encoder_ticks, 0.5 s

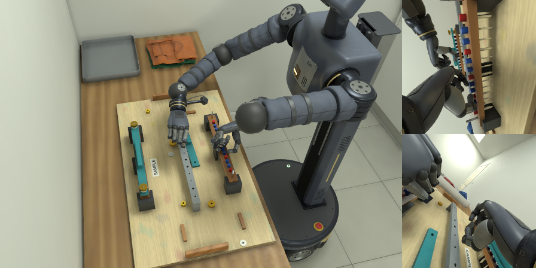R joints 50 22 -58 79 111 -40 -71, 577 70 112, 20 58 -79, 4 80 60, 8, tips 18 30 106, 18 64 107, 6 44 74, -10 40 66, -22 39 60. L joints 94 4 -131 125 35 -111 85, 431 111 90, 38 73 -57, -90 45 -3, 12, tips 18 -28 106, 18 -66 108, 6 -43 74, -10 -41 65, -21 -40 58. Torso joints 685. Base. Camera 721 911 1143, -16 -65 -75, -97 23 1
2617,2302,1388,2943,3308,1593,1239,8,18,30,106,18,64,107,6,44,74,-10,40,66,-22,39,60,3119,2098,556,3473,2452,782,3020,12,18,-28,106,18,-66,108,6,-43,74,-10,-41,65,-21,-40,58,685,0,0,2048

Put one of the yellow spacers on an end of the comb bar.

2726,2393,1263,3143,3097,1708,1594,9,17,30,106,17,64,107,6,44,74,-10,40,65,-22,39,60,3295,2157,755,3495,2729,840,2831,13,18,-27,106,18,-67,108,6,-43,73,-10,-40,66,-21,-39,60,688,0,0,2048
